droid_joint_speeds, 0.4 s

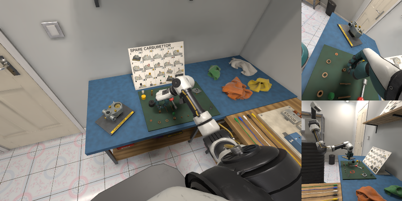R joints 16 31 96 65 -86 -52, 469 -302 77, 3 4 -100, 50 87 5, 2, tips 15 36 124, 24 53 126, 7 53 125, -10 41 62, -21 40 56. Torso joints 395. Base. Head -26 49. Camera 68 -39 694, 58 -28 -76, -43 -90 0

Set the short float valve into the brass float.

[0.45, -0.36, 0.10, -0.19, -0.59, 0.11, 1.00, 0.000, 0.000, 0.000, 0.000, 0.000, 0.000, 0.000, 0.000, 0.000, 0.000, 0.000, 0.000, 0.000, 0.000, 0.000, 0.000, 0.000, 0.000, 0.000, 0.00, 0.00]
